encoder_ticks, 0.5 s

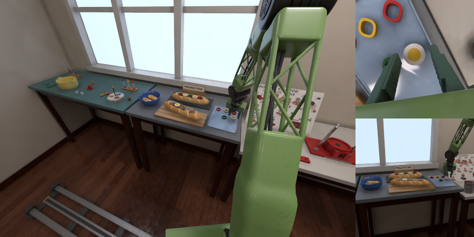R joints 18 31 118 -32 16 55, 759 -259 40, 25 -23 -94, -68 -73 0, 51. Torso joints 546. Base. Camera 26 188 620, 78 -6 -62, -7 -100 0
2249,2397,3390,1688,2227,2668,51,546,0,0,2048

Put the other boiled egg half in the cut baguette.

2249,2410,3391,1662,2215,2695,51,547,0,0,2048
